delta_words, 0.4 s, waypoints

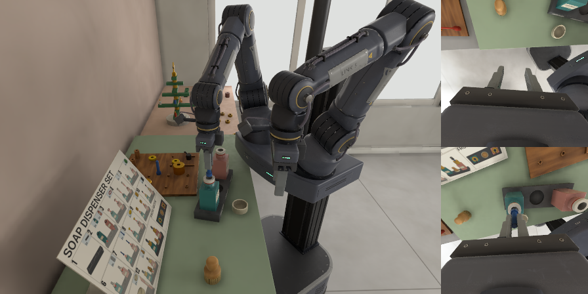R -37 471 703, 0 100 0, 19 0 98, 11. L 136 391 503, 0 100 0, 11 0 99, 46. Base. Camera 672, 0 50 86, 100 0 0

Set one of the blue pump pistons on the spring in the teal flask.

R down 3 close 11 L right 0 tipaway 0
